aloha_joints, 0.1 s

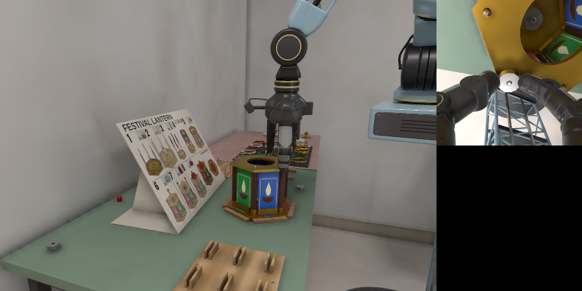R joints -90 31 -44 133 33 30 84, 355 338 163, 4 -9 -100, 43 -90 9, 19, tips 0 -23 175, 30 99 175, 0 20 177, -30 94 177. Torso joints 566. Camera 88 1027 357, 55 -81 -21, -82 -57 0
[-1.568, 0.539, -0.765, 2.328, 0.581, 0.521, 1.473, 0.13, 0.000, -0.023, 0.175, 0.030, 0.099, 0.175, 0.000, 0.020, 0.177, -0.030, 0.094, 0.177, 0.566]

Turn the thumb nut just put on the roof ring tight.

[-1.570, 0.539, -0.765, 2.329, 0.582, 0.522, 1.478, 0.03, 0.000, -0.007, 0.169, 0.030, 0.099, 0.175, 0.000, -0.005, 0.167, -0.030, 0.095, 0.176, 0.566]
